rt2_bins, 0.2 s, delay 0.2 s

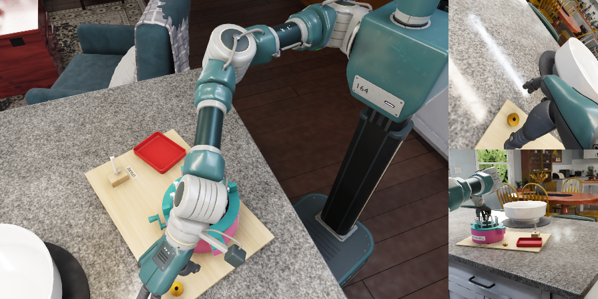R 728 45 63, -4 -2 -100, 99 10 -4, 96, tips 15 -12 123, 23 105 124, 6 103 125, -10 40 66, -22 39 60. Base. Camera 785 282 721, -41 -52 -75, -78 62 -1

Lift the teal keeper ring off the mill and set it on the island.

0 125 127 133 132 128 119 47 128 135 128 128 119 128 128 122 128 128 128 128 128 128 128 128 128 128
